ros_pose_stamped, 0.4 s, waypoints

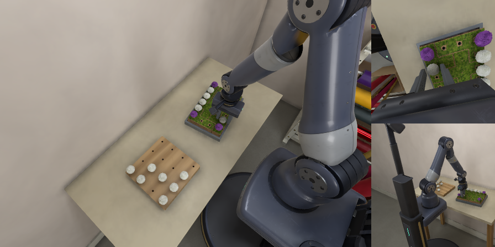R 388 -111 78, 1 0 -100, 99 14 0, 37. Base. Camera 228 332 770, 33 -40 -86, -78 -63 -1
pose: {position: {x: 0.3880, y: -0.1105, z: 0.0779}, orientation: {x: 0.656, y: 0.755, z: 0.000, w: 0.003}}
gripper: {position: 0.0371}
base: {forward: 0.0000, left: 0.0000, turn_left: 0.000}

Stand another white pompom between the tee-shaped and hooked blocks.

pose: {position: {x: 0.3868, y: -0.0904, z: 0.1086}, orientation: {x: 0.659, y: 0.752, z: 0.002, w: 0.000}}
gripper: {position: 0.0400}
